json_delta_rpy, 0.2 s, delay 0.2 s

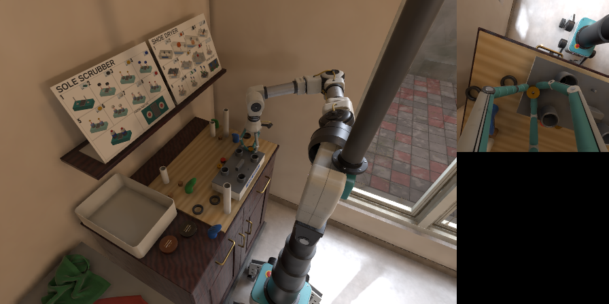R 386 -379 89, 0 -1 -100, 21 98 -1, 22, tips 0 -16 198, 16 5 198, -15 11 199. Base. Camera 44 551 1019, 33 -64 -69, -89 -46 0

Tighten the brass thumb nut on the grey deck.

{"arm": {"position": {"x": -1.3, "y": -0.6, "z": -0.8}, "rotation": {"roll": -0.2, "pitch": 0.3, "yaw": -1.6}, "grip": 0.07, "index": {"index_x": 1.9, "index_y": -3.8, "index_z": 0.6}, "middle": {"middle_x": 4.0, "middle_y": 13.2, "middle_z": 3.6}}}
